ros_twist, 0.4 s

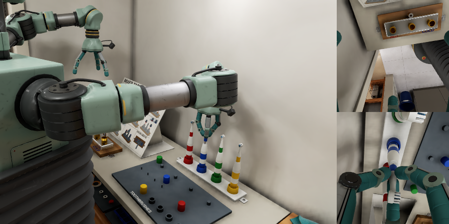R 603 -307 177, 0 0 -100, -78 63 0, 7, tips 0 -12 146, 10 5 146, -9 6 146. L 576 271 338, 0 0 -100, 0 -100 0, 142, tips 0 82 147, 71 -41 147, -71 -41 147. Base. Camera -285 -644 593, 81 47 -34, 52 -85 7

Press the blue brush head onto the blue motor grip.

right_twist: {linear: {x: 0.000, y: -0.001, z: -0.043}, angular: {x: 0.00, y: 0.00, z: 0.00}}
right_gripper: {position: 0.006}
right_thumb: {thumb_x: 0.000, thumb_y: 0.039, thumb_z: -0.027}
right_index: {index_x: -0.047, index_y: -0.027, index_z: -0.044}
right_middle: {middle_x: 0.047, middle_y: -0.027, middle_z: -0.044}
left_twist: {linear: {x: 0.000, y: 0.000, z: 0.000}, angular: {x: 0.00, y: 0.00, z: 0.00}}
left_gripper: {position: 0.142}
left_thumb: {thumb_x: 0.000, thumb_y: 0.000, thumb_z: 0.000}
left_index: {index_x: 0.000, index_y: 0.000, index_z: 0.000}
left_middle: {middle_x: 0.000, middle_y: 0.000, middle_z: 0.000}
cmd_vel: {linear: {x: 0.000, y: 0.000}, angular: {z: 0.000}}
